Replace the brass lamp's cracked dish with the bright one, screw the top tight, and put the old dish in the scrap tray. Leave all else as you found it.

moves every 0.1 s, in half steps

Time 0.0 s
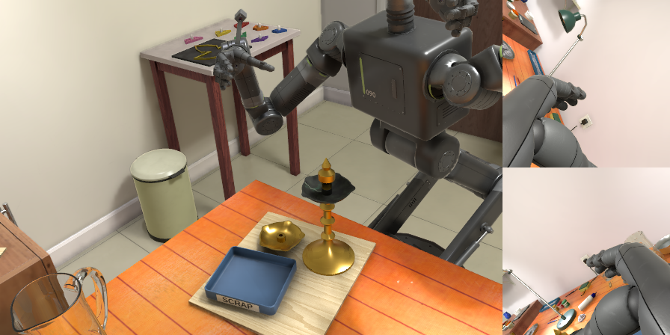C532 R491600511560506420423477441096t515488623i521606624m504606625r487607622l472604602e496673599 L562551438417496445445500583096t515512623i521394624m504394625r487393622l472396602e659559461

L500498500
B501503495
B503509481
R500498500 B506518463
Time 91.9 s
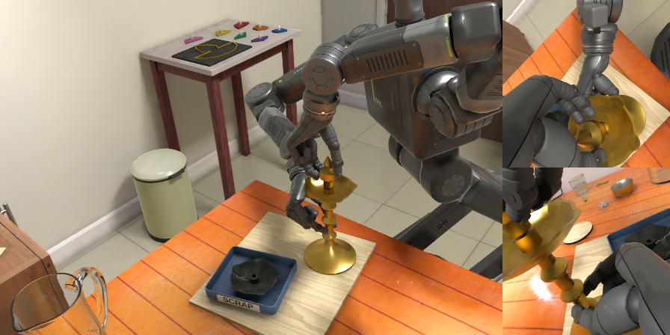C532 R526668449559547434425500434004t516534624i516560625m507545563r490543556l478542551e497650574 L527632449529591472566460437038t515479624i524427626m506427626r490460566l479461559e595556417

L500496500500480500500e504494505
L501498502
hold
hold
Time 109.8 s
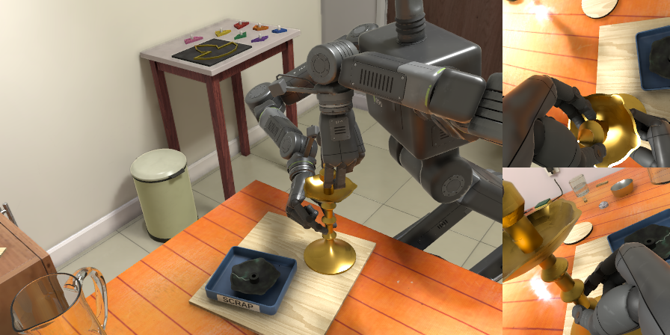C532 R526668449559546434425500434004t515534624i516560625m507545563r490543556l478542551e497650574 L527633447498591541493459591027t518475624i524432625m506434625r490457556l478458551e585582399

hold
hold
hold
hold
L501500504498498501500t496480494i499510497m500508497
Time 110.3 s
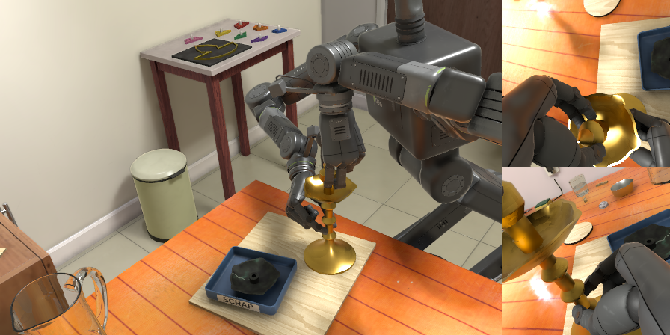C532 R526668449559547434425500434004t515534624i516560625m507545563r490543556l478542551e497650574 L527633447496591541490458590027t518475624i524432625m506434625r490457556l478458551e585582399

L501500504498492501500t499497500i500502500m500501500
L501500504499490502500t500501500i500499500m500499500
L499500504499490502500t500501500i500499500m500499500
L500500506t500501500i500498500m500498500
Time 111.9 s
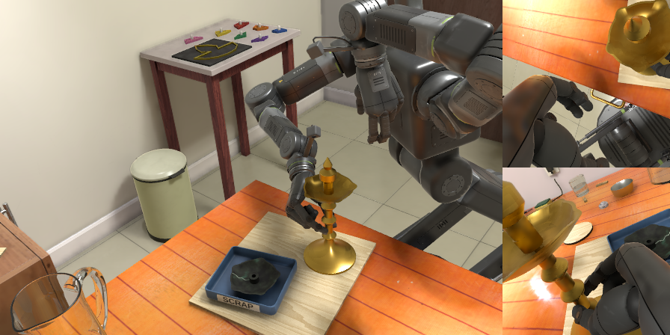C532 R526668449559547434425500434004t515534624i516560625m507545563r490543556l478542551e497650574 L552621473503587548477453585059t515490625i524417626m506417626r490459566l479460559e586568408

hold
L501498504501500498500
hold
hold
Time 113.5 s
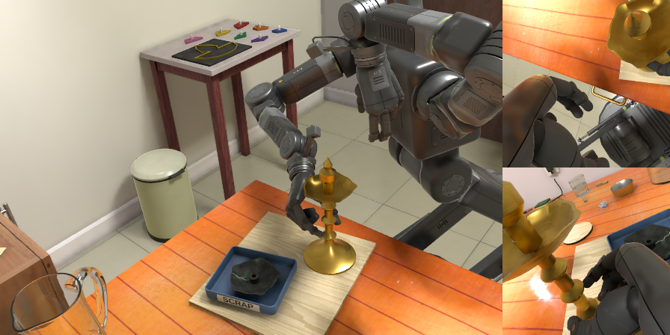C532 R526668449559547434425500434024t515520624i515574626m506543572r490541563l478540557e497650574 L552620474504587549476453585059t515490625i524417626m506417626r490459566l479460559e586568408

Rr500500502
R502496501m500500501
R498492507r500500502l501500501
R488488518
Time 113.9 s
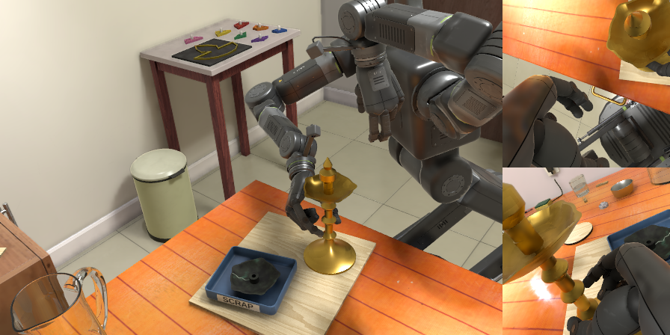C532 R525667450559547434425500434024t515520624i515574626m506544574r490540566l479539559e497650574 L552620474504587549476453585059t515490625i524417626m506417626r490459566l479460559e586568408

R473480535
R459472553l500500501
R448464565
R445462570
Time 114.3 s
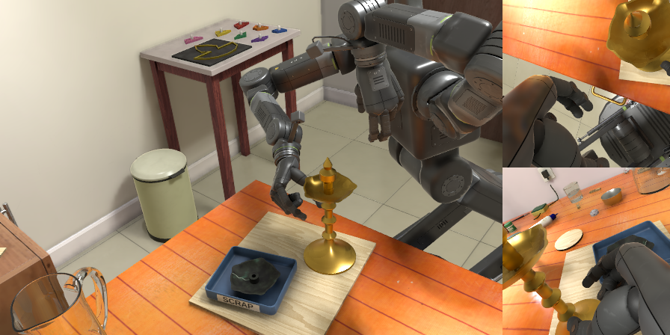C532 R516661460558547433425500434024t515519624i515574626m506544574r490541566l479539560e494642584 L552620474504587549476453585059t515490625i524417626m506417626r490459566l479460559e586567408

R451468560
R465476545
R481486526
hold
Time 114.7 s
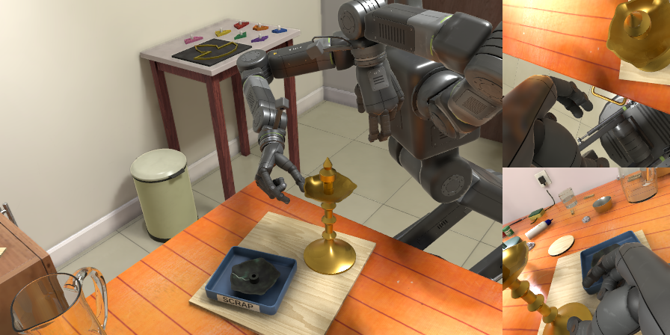C532 R510657468559546434425499434024t515519624i515574626m506544574r490541566l479539560e492631594 L552620474504587549476453585059t515490625i524417626m506417626r490459566l479460559e586568408

R501498504
hold
hold
hold
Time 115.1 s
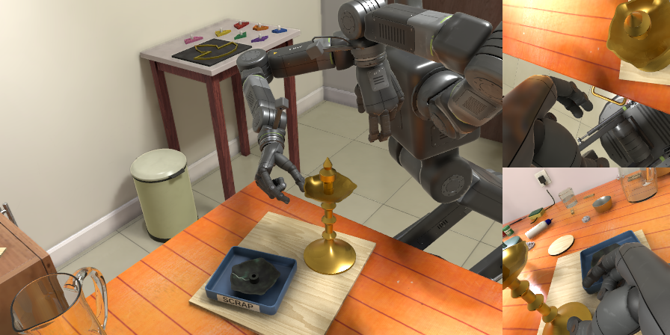C532 R510658468559547434425500434024t515519624i515574626m506544574r490541566l479539560e492631594 L552620474504587549476453585059t515490625i524417626m506417626r490459566l479460559e586568408

hold
hold
hold
hold
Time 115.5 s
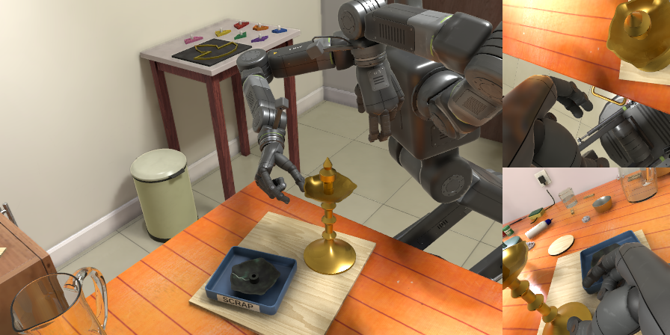C532 R510658468559547434425500434024t515519624i515574626m506544574r490541566l479539560e492631594 L552620474504587549476453585059t515490625i524417626m506417626r490459566l479460559e586568408

done
